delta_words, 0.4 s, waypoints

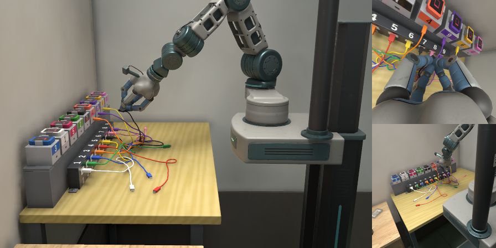R -216 317 1373, -65 70 29, 38 -3 92, 8, tips 0 -16 158, 8 0 156, 0 11 158, -8 0 157. Base. Camera 479, 0 27 96, 100 0 0

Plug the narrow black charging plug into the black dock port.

R left 31 down 3 near 49 tipnear 1 ccw 17 tipleft 1 close 8t500526484i469500476m500466474r531500476
